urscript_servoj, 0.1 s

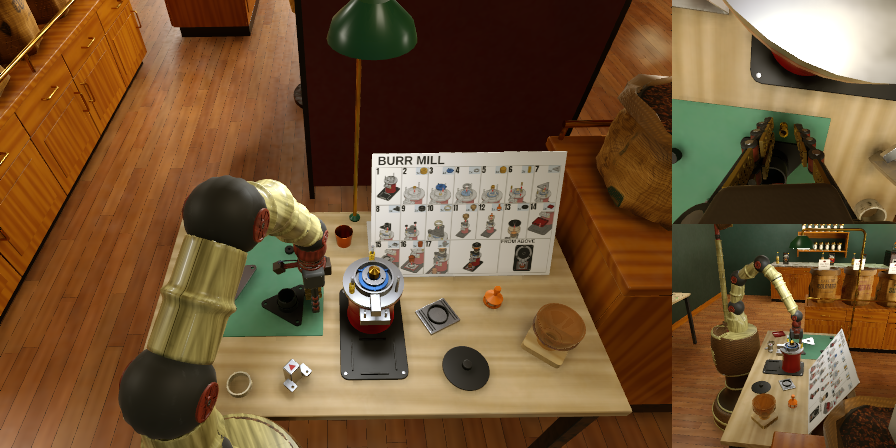R joints 47 11 39 97 0 33 61, 379 -366 45, 0 0 -100, -95 31 0, 31. Torso joints 144. Base. Camera -230 -119 1084, 59 -31 -75, -47 -88 -1
servoj([0.8131, 0.1952, 0.6731, 1.6940, 0.0083, 0.5758, 1.0667])
rq_move(196)
set_torso([0.144])
set_base([0.000, 0.000, 0.0000])

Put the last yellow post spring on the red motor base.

rq_move(254)
